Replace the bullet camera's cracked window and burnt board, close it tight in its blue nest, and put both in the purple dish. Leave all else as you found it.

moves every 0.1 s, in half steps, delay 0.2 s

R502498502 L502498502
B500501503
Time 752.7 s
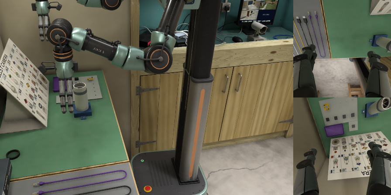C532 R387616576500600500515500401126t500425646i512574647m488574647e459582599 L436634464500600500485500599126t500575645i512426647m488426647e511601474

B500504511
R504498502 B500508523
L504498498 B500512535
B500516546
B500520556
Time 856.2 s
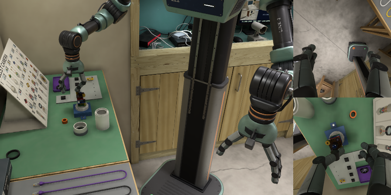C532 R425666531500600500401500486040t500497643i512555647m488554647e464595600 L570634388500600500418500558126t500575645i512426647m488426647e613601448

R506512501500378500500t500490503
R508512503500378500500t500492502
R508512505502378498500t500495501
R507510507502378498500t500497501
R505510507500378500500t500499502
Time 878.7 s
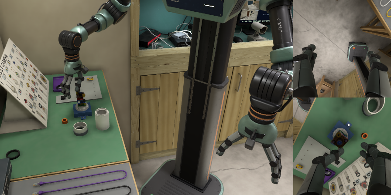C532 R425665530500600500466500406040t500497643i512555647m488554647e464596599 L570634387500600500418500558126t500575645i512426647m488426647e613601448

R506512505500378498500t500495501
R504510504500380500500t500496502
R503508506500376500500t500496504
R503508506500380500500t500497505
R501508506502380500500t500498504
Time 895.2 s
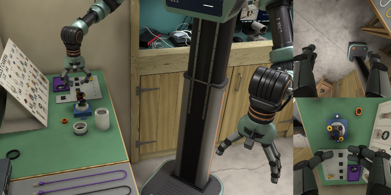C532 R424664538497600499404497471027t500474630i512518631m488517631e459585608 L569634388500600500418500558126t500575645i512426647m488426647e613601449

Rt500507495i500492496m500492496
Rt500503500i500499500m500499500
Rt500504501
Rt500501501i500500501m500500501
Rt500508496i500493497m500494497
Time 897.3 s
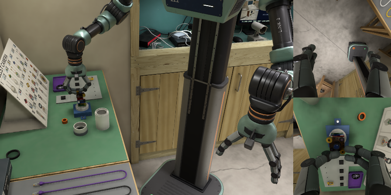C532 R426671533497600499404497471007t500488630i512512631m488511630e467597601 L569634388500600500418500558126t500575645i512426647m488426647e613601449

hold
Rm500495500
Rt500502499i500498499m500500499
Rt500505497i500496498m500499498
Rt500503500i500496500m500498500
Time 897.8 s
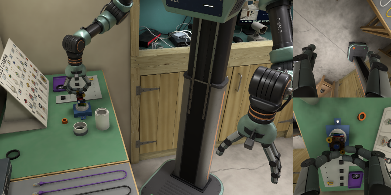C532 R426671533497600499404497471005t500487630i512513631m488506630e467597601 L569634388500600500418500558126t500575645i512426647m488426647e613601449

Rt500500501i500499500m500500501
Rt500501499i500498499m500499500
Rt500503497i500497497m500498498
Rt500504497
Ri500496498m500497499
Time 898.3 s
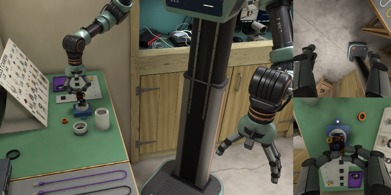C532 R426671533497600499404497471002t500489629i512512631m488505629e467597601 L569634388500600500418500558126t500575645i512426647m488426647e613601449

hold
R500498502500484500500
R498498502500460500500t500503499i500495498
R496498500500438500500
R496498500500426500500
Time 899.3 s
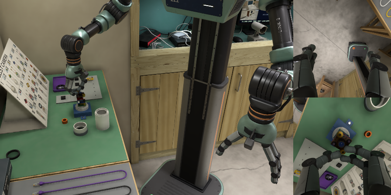C532 R425671532499600497448497415000t500490629i512512631m488502628e466596601 L569634388500600500418500558126t500575645i512426647m488426647e613601449

R502490502
R502492502
hold
hold
hold
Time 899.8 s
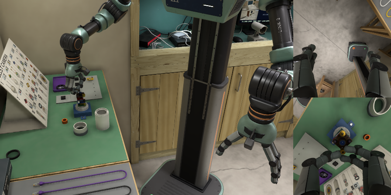C532 R425670532499600497455497411000t500490629i512512631m488502628e465595601 L569634388500600500418500558126t500575645i512426647m488426647e613601449

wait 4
R502480502
R506462503
R527462507500498502500
R555476512500496500500
R581496517500494500500
R597512518500492500500
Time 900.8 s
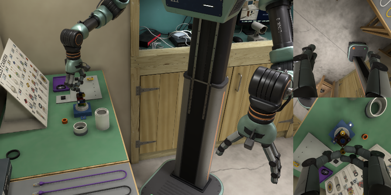C532 R428664533498600497455497411000t500490629i512512631m488502628e463590606 L569634387500600500418500558126t500575645i512426647m488426647e613601449

R603524519500492498500
R595528518500494498500
R565534513500496498500
R537540508
R514540503
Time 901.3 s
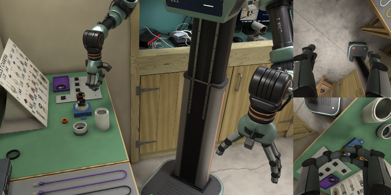C532 R451668537499600497461497408000t500490629i512512631m488502628e481595612 L569634388500600500418500558126t500575645i512426647m488426647e613601449

R504534500
R500526500
R502524502
R502526504
R502526502
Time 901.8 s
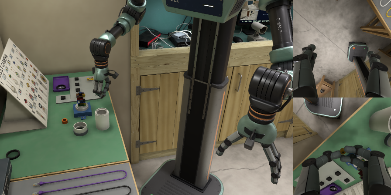C532 R454677537500600497461498408000t500490629i512512631m488502628e488600608 L569634387500600500418500558126t500575645i512426647m488426647e613601448

R502526502
R502524500
R500526500
R500526502
R500526502500498502500
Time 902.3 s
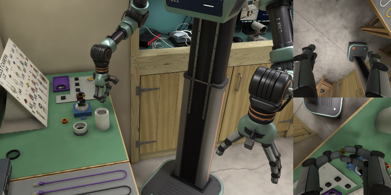C532 R454684538500600497461498408000t500490629i512512631m488502628e492603605 L569634388500600500418500558126t500575645i512426647m488426647e613601448

R502526502
R502526502
R500524502
R500524502
R502524500
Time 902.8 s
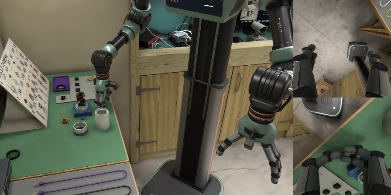C532 R454692538499600498462497407000t500490629i512512631m488502628e494605602 L569634388500600500418500558126t500575645i512426647m488426647e613601448

R502516500
Ri500494497
hold
hold
hold
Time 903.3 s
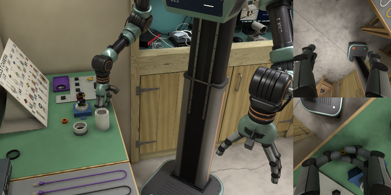C532 R454696538499600497462497407000t500490629i512512630m488502628e495606600 L569634387500600500418500558126t500575645i512426647m488426647e613601448

hold
R498500502
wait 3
Rt500502499i500497498
R500500502500498500500t500501500i500499500
R500500502500500500500t500498500i500502500m500502500
Rt500497500i500503500m500503500
Rt500495500i500504500m500505500
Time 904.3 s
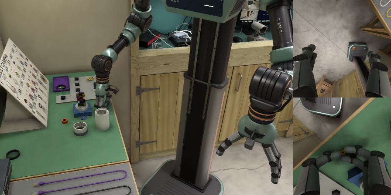C532 R454696538499600497463497407000t500490629i512512630m488502628e495606600 L569634387500600500418500558126t500575645i512426647m488426647e613601448

R502496500t500494500i500505500m500510501
R502478500t500494500m500510501
R502458502t500497501i500501500m500508502
R502446502t500500501i500498500
R502444502
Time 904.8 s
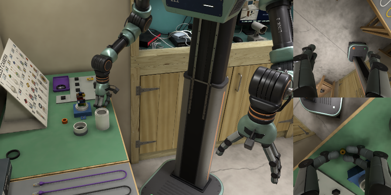C532 R454693537499600497462497408015t500483629i512518631m488512629e494605602 L569634387500600500418500558126t500575645i512426647m488426647e613601448

R500444502t500501500m500501500
R500444502m500501500
R494440499500502500500
R486436497500504500500
R461432490500510500500
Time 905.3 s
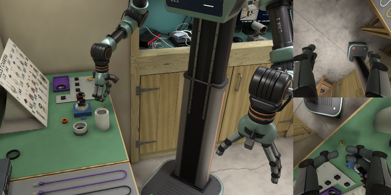C532 R454679537499600497462497408015t500483630i512516630m488515630e488600608 L569634388500600500418500558126t500575645i512426647m488426647e613601448

R437438483500514500500
R418456477500518500500
R410478476500520500500
R420494479498518500500
R441504484498514500500
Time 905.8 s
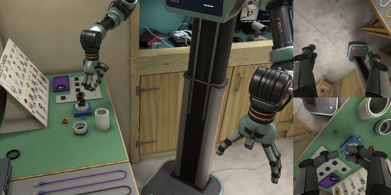C532 R440665533499600498452497412015t500483630i512516630m488515630e469594606 L569634388500600500418500558126t500575645i512426647m488426647e613601448

R469504493
hold
hold
hold
hold
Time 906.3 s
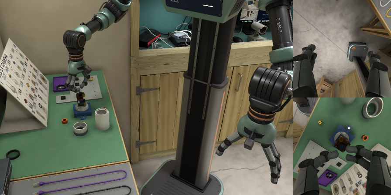C532 R429665530499600497445497417015t500483630i512516630m488515630e465595602 L569634388500600500418500558126t500575645i512426647m488426647e613601449

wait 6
R502498502
hold
hold
hold
hold
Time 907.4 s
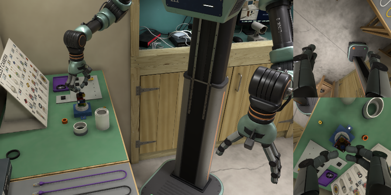C532 R429665530499600497445497417015t500483630i512516630m488515630e466595602 L569634388500600500418500558126t500575645i512426647m488426647e613601449

hold
R515502492
R530506483500502500500
R534512480
R530516481
R517522490502500502500
R508524497
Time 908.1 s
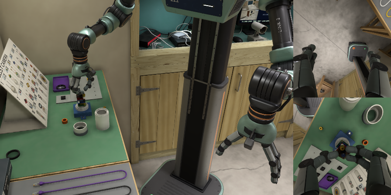C532 R435668527499600497444497417015t500483630i512516630m488515630e472601598 L569634388500600500418500558126t500575645i512426647m488426647e613601449

R502516502
hold
hold
hold
Rt500504500i500496500m500496500
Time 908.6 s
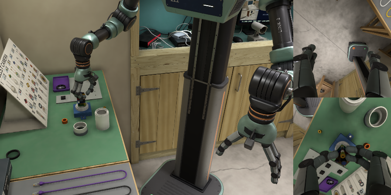C532 R436672526498600498444497417015t500483630i512516630m488515630e476603596 L569634388500600500418500558126t500575645i512426647m488426647e613601449

Rt500505500i500495500m500495500
Rt500505500i500495500
Rt500504500i500495500m500501500
Rt500503500i500495500
Rt500498500i500495500
Ri500495500
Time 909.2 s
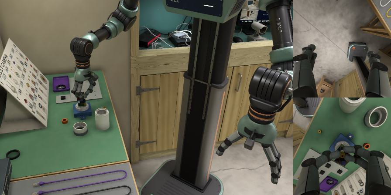C532 R436672526498600498444497417005t500489630i512510631m488513631e476603596 L569634387500600500418500558126t500575645i512426647m488426647e613601449

Rt500503498i500499499m500496499
Rt500508496i500497497m500493497
Rt500511494i500495496m500491496
Rm500492496
Rt500509495i500496498m500490496
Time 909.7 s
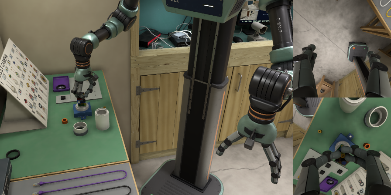C532 R436672526498600498444497417001t500490629i512505629m488513630e476603596 L569634387500600500418500558126t500575645i512426647m488426647e613601449

R500498502500498500500m500489495
R500500502500488500500t500509494i500498499
R500500502500472500500
R502500504500442500500
R501500506500412500500
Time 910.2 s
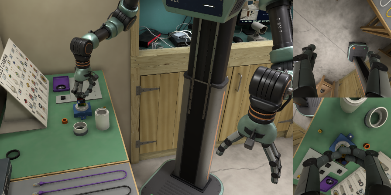C532 R436671526498600498449497414000t500491629i512501627m488513631e475603596 L569634388500600500418500558126t500575645i512426647m488426647e613601449

R499500506500396498500
R499500506500400498500
R500500504500434500500
hold
hold
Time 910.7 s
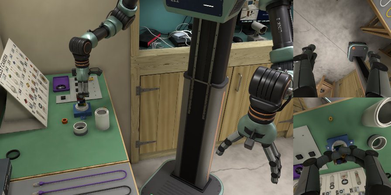C532 R435671527501600497523497403000t500491629i512501627m488513631e474602598 L569634388500600500418500558126t500575645i512426647m488426647e613601449

hold
R502500502500500500500t500505497m500494497
R502500502500498500500t500500501i500499500m500499500
Rt500498500i500502500m500501500
R502496500500504500500t500497500i500503500m500503500
R502480502500516500500t500496500i500505500m500505500
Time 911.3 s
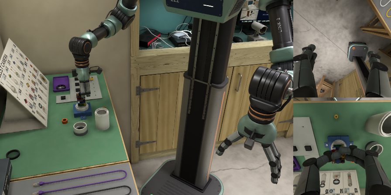C532 R435671528500600497529497404000t500491629i512501627m488513631e474602598 L569634388500600500418500558126t500575645i512426647m488426647e613601449

R502464504500532500500t500494500i500510501m500506500
R501464508500560500500i500510502m500502500
R503476510500588500500i500509503m500498500
R503486512500604500500
R503490512500610500500
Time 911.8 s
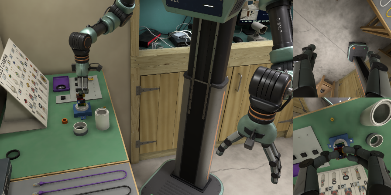C532 R436665529499600498489498401014t500484629i512512629m488518631e470598601 L569634388500600500418500558126t500575645i512426647m488426647e613601449

R503494512500610498500
R503494512500610498500
R503494512500610498500i500501500
R503494512500612498500
R501494512500612498500
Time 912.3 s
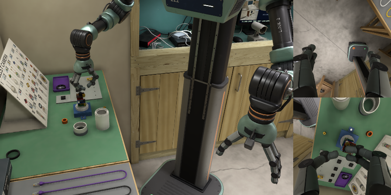C532 R436664531499600499411499454015t500483629i512515630m488516631e469595604 L569634387500600500418500558126t500575645i512426647m488426647e613601449

R501494510500606498500
R503496510500588500500
R503496508500568500500
R501496506500538500500
hold
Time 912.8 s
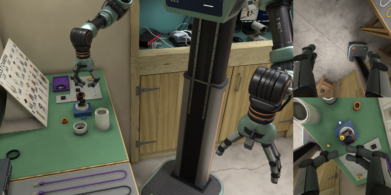C532 R436663534500600500406500534015t500483629i512515630m488516631e467593606 L569634388500600500418500558126t500575645i512426647m488426647e613601449

hold
hold
Rt500510507i500497505m500499505
Rt500513507i500513507m500514507
Rt500515505i500518507m500518507
Rt500513501i500520506m500520506
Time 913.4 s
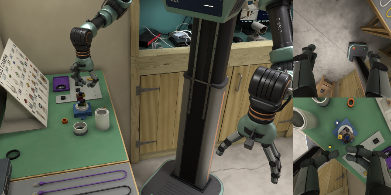C532 R436663534500600500408500540010t500490635i512517635m488518635e466592606 L569634388500600500418500558126t500575645i512426647m488426647e613601449

Ri500515505m500515505
Ri500511504m500511504
Ri500509504m500510504
Ri500509503m500509503
Rt500498503i500509503m500509503
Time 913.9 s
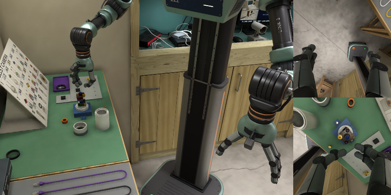C532 R436663534500600500408500540021t500503636i512540643m488542643e466592606 L569634388500600500418500558126t500575645i512426647m488426647e613601449

Rt500496505i500509502m500509502
Rt500495505i500508502m500507501
Rt500497503
hold
hold
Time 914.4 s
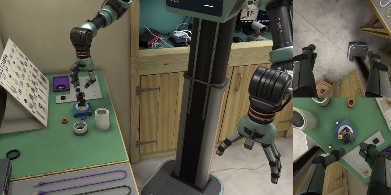C532 R436663534500600500408500540037t500499641i512552646m488553646e466592606 L569634388500600500418500558126t500575645i512426647m488426647e613601449

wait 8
R497502488
R493506475
R489508471
R491508473
R492506481
R497506492
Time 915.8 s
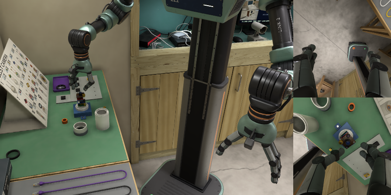C532 R434664529500600500408500540039t500498642i512554647m488554646e470599599 L569634388500600500418500558126t500575645i512426647m488426647e613601449

R498512500
R502516500
R502510502
R500508502500494500500
R496508502500454500500t500496503
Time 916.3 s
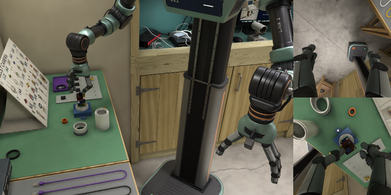C532 R434667527500600500408500540037t500500640i512554647m488554646e471601597 L570633388500600500418500558126t500575645i512426647m488426647e613601449

R496506502500410500500t500494504
R496506500500386500500t500491506
R498508500500382500500t500489507
R500508500500380500500t500488507
R502510498500382500500t500487506
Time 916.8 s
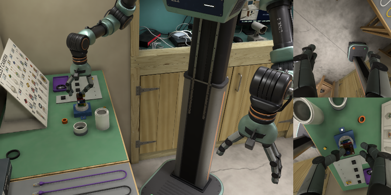C532 R434666526500600500402500479038t500499642i512554647m488554646e471601596 L570634388500600500418500558126t500575645i512426647m488426647e613601448

R504512500502382498500
R506512503502382498500t500489504
R506514505500382498500t500492503
R505514507500380498500t500494502
R505512507500382500500t500497501
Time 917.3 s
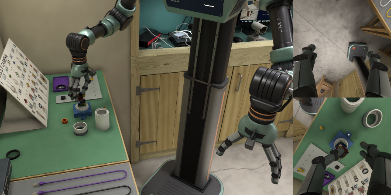C532 R434666525500600500470500405042t500495643i512554647m488554646e472602595 L570634387500600500418500558126t500575645i512426647m488426647e613601449

R503512506500382500500t500499502
R503510506500380498500t500500502
R503510506500382498500t500500503
R504510504500382500500t500498504
R501510506500380500500t500495505
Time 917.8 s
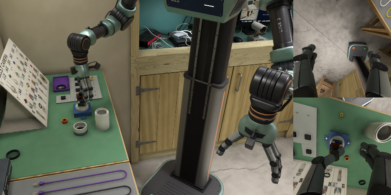C532 R435666526500600500567500426038t500499641i512554647m488554646e472602595 L570634388500600500418500558126t500575645i512426647m488426647e613601448

R503510506500380500500t500490506
R501510508500380500500t500485506
R501510508500380498500t500481506
R499510508502380498500t500479505
R497508506500388500500t500479505
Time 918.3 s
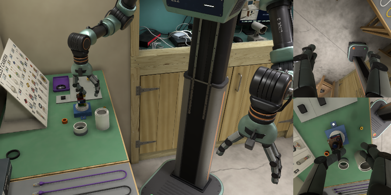C532 R435666526499600500599501511036t500500642i512554647m488554646e472602597 L570634387500600500418500558126t500575645i512426647m488426647e613601448

R496498504500428500500t500481505
R496488502500468500500t500485505
R498490502t500495504
Rt500511498
Rt500515496
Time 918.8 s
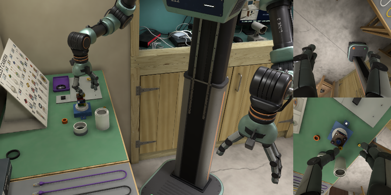C532 R435665527500600500565500576056t500481646i512554647m488554646e471601597 L569634387500600500418500558126t500575645i512426647m488426647e613601448

Rt500513495
hold
hold
hold
Rt500501500
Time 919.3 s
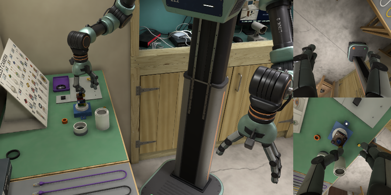C532 R435664527500600500565500576040t500497642i512554647m488554646e471600598 L570633388500600500418500558126t500575645i512426647m488426647e613601449

hold
hold
hold
hold
hold
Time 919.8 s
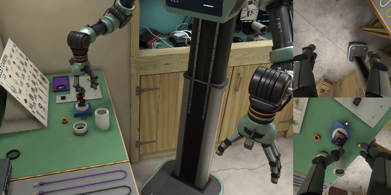C532 R435665527500600500565500576039t500498642i512554647m488554646e471600598 L569634388500600500418500558126t500575645i512426647m488426647e613601449

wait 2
R500500500500548500500
R502502498500594500500
R502502498500618500500
R502500498500618502500
R500498500500618502500
